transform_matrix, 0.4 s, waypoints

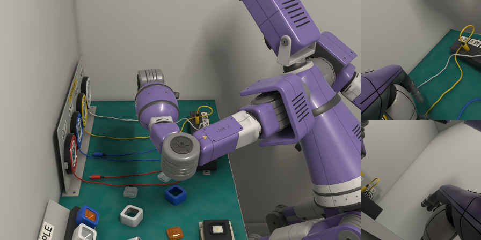R 298 -161 23, 93 16 -34, 34 6 94, 96, tips 15 -12 123, 21 106 124, 4 106 125, -13 107 122. L 492 256 145, 18 7 -98, -59 80 -5, 13, tips 16 -27 124, 15 -67 125, 6 -43 74, -10 -41 66. Base. Camera -412 1272 954, 52 -68 -52, -79 -61 2
right matrix: -0.169 0.340 0.925 0.298 0.986 0.055 0.159 -0.161 0.003 0.939 -0.344 0.023; gripper: 0.096; thumb: 0.015 -0.012 0.123; index: 0.021 0.106 0.124; middle: 0.004 0.106 0.125; ring: -0.013 0.107 0.122
left matrix: -0.784 -0.595 0.178 0.492 -0.593 0.802 0.072 0.256 -0.186 -0.049 -0.981 0.145; gripper: 0.013; thumb: 0.016 -0.027 0.124; index: 0.015 -0.067 0.125; middle: 0.006 -0.043 0.074; ring: -0.010 -0.041 0.066
base: 0.000 0.000 0.000

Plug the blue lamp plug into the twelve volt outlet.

right matrix: -0.169 0.340 0.925 0.298 0.986 0.056 0.159 -0.161 0.003 0.939 -0.344 0.023
left matrix: -0.641 -0.560 0.525 0.556 -0.439 0.829 0.347 0.326 -0.629 -0.008 -0.777 0.096; gripper: 0.012; index: 0.015 -0.066 0.125; middle: 0.006 -0.044 0.073
